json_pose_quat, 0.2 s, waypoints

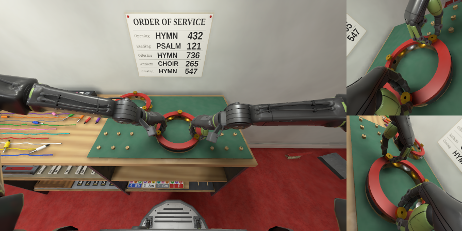R 406 -109 72, 0 1 -100, 71 70 1, 18, tips 13 29 124, 24 63 126, 7 62 125, -10 41 57, -21 41 52. L 426 70 71, -1 1 -100, -73 68 1, 18, tips 15 -30 123, 24 -62 124, 6 -64 125, -10 -42 56, -22 -42 51. Base. Head 0 46. Camera 102 0 518, 70 0 -72, 0 -100 0
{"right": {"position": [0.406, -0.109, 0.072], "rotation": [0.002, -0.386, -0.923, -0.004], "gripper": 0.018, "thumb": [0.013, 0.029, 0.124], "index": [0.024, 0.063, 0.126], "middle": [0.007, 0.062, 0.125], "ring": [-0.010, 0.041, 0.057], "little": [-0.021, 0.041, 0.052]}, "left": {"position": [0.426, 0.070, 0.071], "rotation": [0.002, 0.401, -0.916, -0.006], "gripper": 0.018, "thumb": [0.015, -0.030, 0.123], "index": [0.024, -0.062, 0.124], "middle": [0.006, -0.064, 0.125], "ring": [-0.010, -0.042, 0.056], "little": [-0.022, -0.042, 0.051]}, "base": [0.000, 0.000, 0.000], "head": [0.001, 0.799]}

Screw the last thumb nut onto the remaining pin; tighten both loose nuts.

{"right": {"position": [0.406, -0.110, 0.070], "rotation": [0.004, -0.484, -0.875, -0.004], "gripper": 0.004, "thumb": [0.017, 0.043, 0.120], "index": [0.023, 0.055, 0.123], "middle": [0.006, 0.057, 0.123], "little": [-0.021, 0.041, 0.051]}, "left": {"rotation": [0.005, 0.312, -0.950, -0.005], "gripper": 0.004, "thumb": [0.014, -0.041, 0.120], "index": [0.023, -0.060, 0.123], "middle": [0.006, -0.059, 0.122], "ring": [-0.010, -0.043, 0.056], "little": [-0.021, -0.042, 0.051]}}
